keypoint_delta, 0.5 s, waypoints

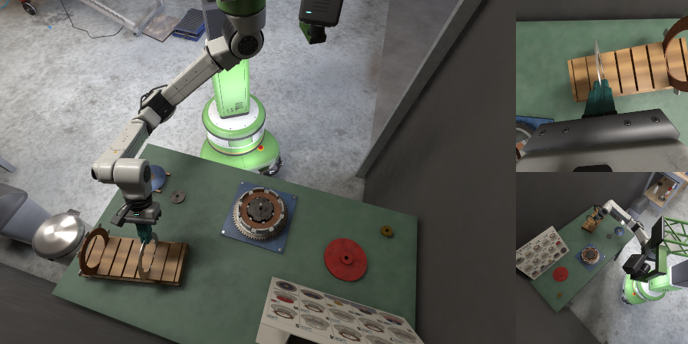R -330 824 257, -4 86 -51, -100 0 9, 2. Base. Camera 970, 1 86 51, 100 -1 0

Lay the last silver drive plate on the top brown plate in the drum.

R533437550549502521559510519 B500500500
